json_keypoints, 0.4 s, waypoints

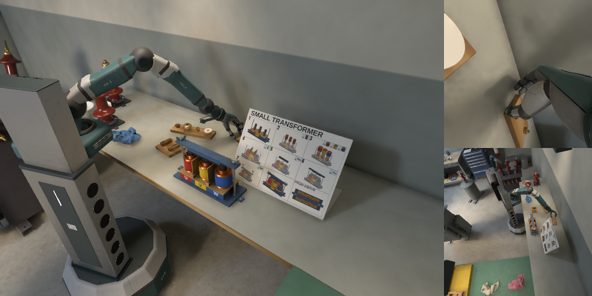R 482 -567 24, -16 -51 -85, 96 -29 0, 42, tips 15 18 124, 21 76 125, 4 75 125. Base. Camera -732 -925 814, 77 28 -57, 32 -95 -4
{"arm": {"points": [500.3, -506.2, 125.1, 451.8, -558.0, 23.5, 511.3, -576.3, 23.5], "thumb": [14.6, 18.2, 124.4], "index": [21.0, 75.7, 125.3], "middle": [4.0, 75.2, 125.3]}, "base": [0.0, 0.0, 0.000]}

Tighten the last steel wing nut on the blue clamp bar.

{"arm": {"points": [487.7, -545.1, 115.5, 437.5, -603.2, 18.2, 496.6, -621.7, 18.5], "thumb": [14.3, 18.8, 124.3], "index": [20.7, 76.3, 125.3], "middle": [4.1, 76.1, 125.2]}, "base": [-0.1, 0.0, 0.000]}
